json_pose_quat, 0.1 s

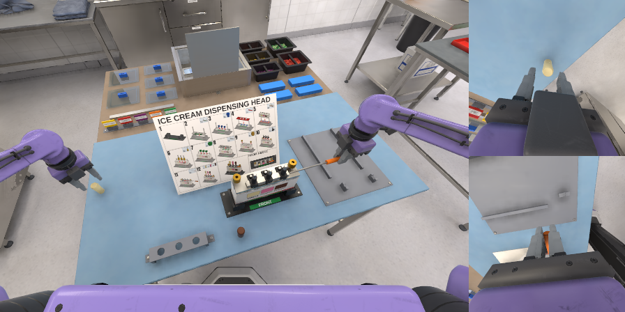R 500 -359 147, 0 0 -100, -96 -29 0, 13. L 447 509 76, -1 0 -100, -73 68 0, 45. Base. Head 0 55. Camera 122 0 694, 58 0 -82, 0 -100 0
{"right": {"position": [0.500, -0.359, 0.147], "rotation": [0.000, -0.805, 0.594, 0.002], "gripper": 0.013}, "left": {"position": [0.447, 0.509, 0.076], "rotation": [0.003, 0.400, -0.916, 0.000], "gripper": 0.045}, "base": [0.000, 0.000, 0.000], "head": [0.001, 0.958]}

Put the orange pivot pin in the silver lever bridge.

{"right": {"position": [0.498, -0.351, 0.147], "rotation": [0.000, -0.805, 0.594, 0.003], "gripper": 0.000}, "head": [0.001, 0.955]}
